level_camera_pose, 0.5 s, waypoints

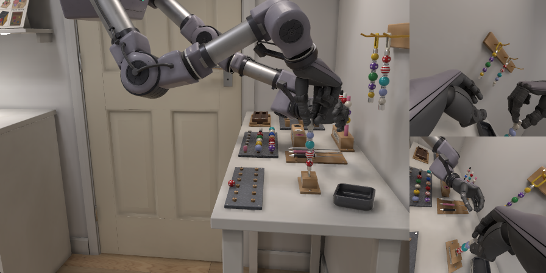R 228 179 819, -1 100 0, 81 1 59, 8, tips 15 34 124, 22 60 126, 5 54 125, -12 43 56, -28 40 51. L 296 196 917, -17 19 -97, -93 29 22, 21, tips 15 -29 125, 22 -65 126, 5 -65 125, -12 -65 122, -32 -65 109. Base. Camera 338, -1 25 97, 100 2 0
R557545455499600500581501559008t500500500i500500500m500500500r500500500l500500500 L574549479483519403407529522021t500500500i500500500m500500500r500500500l500500500 B500500500

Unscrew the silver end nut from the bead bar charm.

R557545455500600500589500454016t500498500i500503500m500507501r500497508l501497506 L574549479483519403407529522020t500499500
